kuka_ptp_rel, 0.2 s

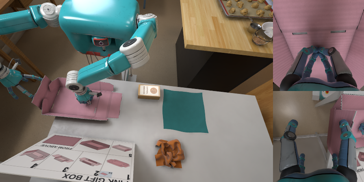R joints 74 74 -51 104 104 -91 0, 468 -292 871, -1 22 -97, 67 72 16, 126, tips 0 -72 123, 73 0 123, 0 73 123, -73 0 123. L joints 116 22 -105 84 -66 63 121, 456 -15 775, 1 0 -100, 71 71 1, 3, tips 0 8 123, 8 0 123, 0 -8 123, -8 0 123. Torso joints 278. Base. Camera 726 267 1488, -47 -1 -88, -12 99 5

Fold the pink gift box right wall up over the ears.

R: PTP_REL {A1 0.39, A2 -0.51, A3 -0.11, A4 -0.18, A5 -0.16, A6 -0.38, A7 0.44}
L: GRIP(5.8)
